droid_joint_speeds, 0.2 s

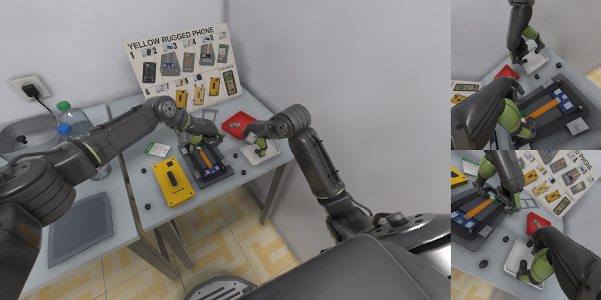R joints 14 28 1 119 29 -92 8, 461 -291 37, 0 0 -100, 100 10 0, 18, tips 17 23 106, 17 70 108, 6 43 74, -10 40 66, -21 39 60. L joints 77 -2 -88 54 102 -53 -38, 523 -152 35, -2 -3 -100, -9 100 -2, 36, tips 14 -12 113, 15 -82 114, 7 -44 74, -10 -40 66, -21 -39 59. Torso joints 361. Base. Head -23 49. Camera 95 -33 537, 60 -26 -76, -39 -92 0

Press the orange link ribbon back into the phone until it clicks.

[0.00, 0.00, 0.00, 0.00, 0.00, 0.00, 0.00, 0.81, 0.000, 0.000, 0.000, 0.000, 0.000, 0.000, 0.000, 0.000, 0.000, 0.000, 0.000, 0.000, 0.000, 0.000, 0.000, 0.07, -0.01, -0.15, 0.32, -0.25, 0.14, 0.48, 0.61, 0.000, 0.000, 0.000, 0.000, 0.000, 0.000, 0.000, 0.000, 0.000, 0.000, 0.000, 0.000, 0.000, 0.000, 0.000, 0.000, 0.000, 0.000, 0.00, 0.00, 0.00]
